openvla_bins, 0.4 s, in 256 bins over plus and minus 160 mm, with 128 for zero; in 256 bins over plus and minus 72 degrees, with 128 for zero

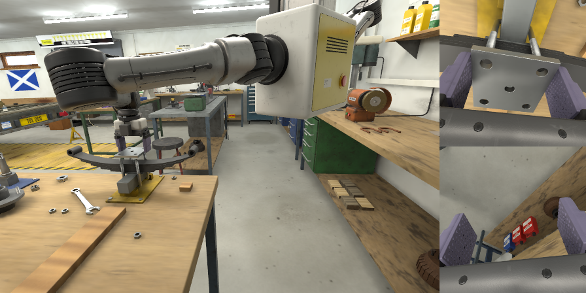R 383 -343 1180, 4 95 30, 72 -24 65, 94. L -302 5 787, 4 95 31, 99 0 -13, 84. Base. Camera 383, -4 -95 -30

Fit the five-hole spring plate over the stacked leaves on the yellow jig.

128 128 128 128 128 128 255 128 137 130 128 128 129 200 128 128 128
